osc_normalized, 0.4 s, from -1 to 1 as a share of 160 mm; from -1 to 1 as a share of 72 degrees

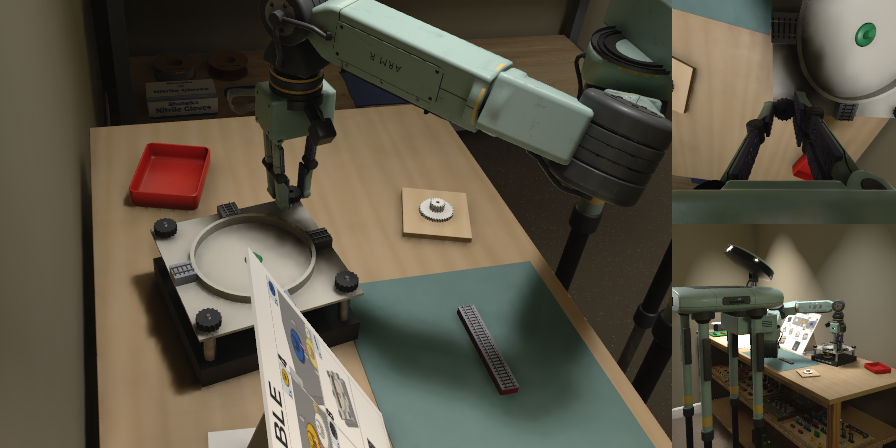R 695 9 113, 0 0 -100, 97 23 0, 24. Base. Camera 883 787 703, -24 -74 -63, -97 25 7

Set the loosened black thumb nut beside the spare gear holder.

[-0.105, -0.020, 0.124, -0.001, -0.001, -0.245, 1.00, 0.000, 0.000, 0.000]
